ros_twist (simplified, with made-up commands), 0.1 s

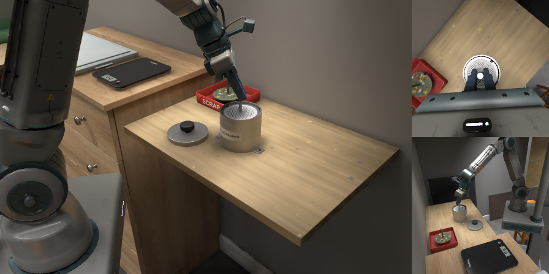R 481 283 141, 42 -7 -91, -15 -99 0, 15. Base. Camera 316 -531 525, 7 85 -52, 99 -12 -5

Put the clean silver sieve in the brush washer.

twist: {linear: {x: -0.001, y: 0.000, z: -0.127}, angular: {x: 0.00, y: 0.00, z: 0.00}}
gripper: {position: 0.000}
cmd_vel: {linear: {x: 0.000, y: 0.000}, angular: {z: 0.00}}
